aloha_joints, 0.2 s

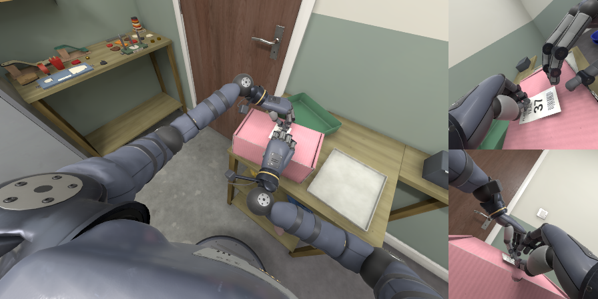R joints 33 19 -81 114 -62 -87 85, 501 4 154, 88 1 -47, 47 -8 88, 15, tips 15 32 124, 21 61 125, 4 62 125, -13 62 122, -28 64 109. L joints 52 17 -40 71 93 -67 -58, 598 -15 132, 5 -43 -90, -8 90 -43, 0, tips 15 -48 122, 22 -55 126, 4 -50 125, -13 -51 122, -28 -53 110. Torso joints 663. Base. Camera 116 28 584, 53 23 -81, 39 -92 0
[0.900, 0.291, -0.706, 1.241, 1.617, -1.177, -1.012, 0.00, 0.015, -0.048, 0.122, 0.022, -0.055, 0.126, 0.004, -0.050, 0.125, -0.013, -0.051, 0.122, -0.028, -0.053, 0.110, 0.583, 0.329, -1.411, 1.996, -1.077, -1.516, 1.487, 0.15, 0.015, 0.032, 0.124, 0.021, 0.061, 0.125, 0.004, 0.062, 0.125, -0.013, 0.062, 0.122, -0.028, 0.064, 0.109, 0.663, 0.000, 0.000, 0.000]

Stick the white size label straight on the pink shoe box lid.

[0.900, 0.288, -0.710, 1.227, 1.616, -1.181, -1.016, 0.00, 0.016, -0.056, 0.119, 0.021, -0.046, 0.122, 0.005, -0.047, 0.124, -0.013, -0.051, 0.122, -0.028, -0.053, 0.110, 0.606, 0.390, -1.435, 2.100, -0.974, -1.450, 1.436, 0.15, 0.015, 0.033, 0.124, 0.021, 0.061, 0.125, 0.004, 0.062, 0.125, -0.013, 0.063, 0.122, -0.028, 0.064, 0.109, 0.662, 0.000, 0.000, 0.000]
